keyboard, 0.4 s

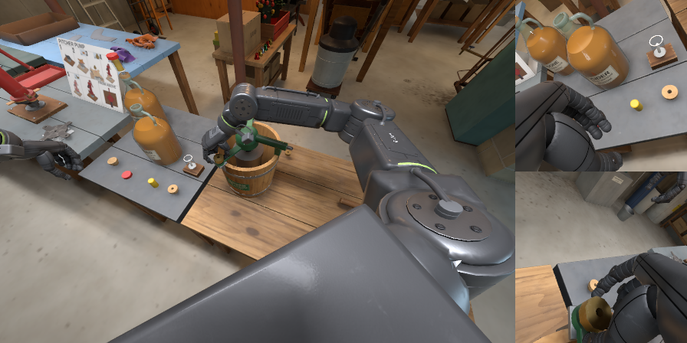R -123 424 333, 0 100 -1, -98 0 -20, 20, tips 7 16 104, 19 60 105, 6 38 58, -8 34 53, -18 33 48. L -491 378 254, 3 97 -23, 1 -23 -97, 23, tips 13 -21 105, 18 -56 106, 4 -57 106, -11 -57 103, -23 -59 92. Base. Camera 692, 0 83 56, 100 0 0

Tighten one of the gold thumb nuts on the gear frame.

R> x20 thumb 3 14 0 index -3 -15 -1
